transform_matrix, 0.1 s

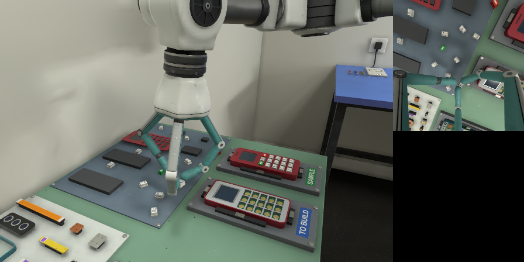R 422 202 819, 3 9 -100, -96 -29 -6, 12, tips 0 -11 166, 11 5 167, -12 6 167. Base. Camera 117 402 1105, 70 -57 -43, -63 -78 -1
matrix: 0.294 -0.955 0.034 0.422 -0.953 -0.290 0.092 0.202 -0.078 -0.060 -0.995 0.819; gripper: 0.012; thumb: 0.000 -0.011 0.166; index: 0.011 0.005 0.167; middle: -0.012 0.006 0.167
base: 0.000 0.000 0.000

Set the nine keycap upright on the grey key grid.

matrix: 0.361 -0.931 0.041 0.366 -0.922 -0.350 0.168 0.150 -0.142 -0.099 -0.985 0.826; gripper: 0.009; index: 0.010 0.005 0.166; middle: -0.010 0.005 0.166
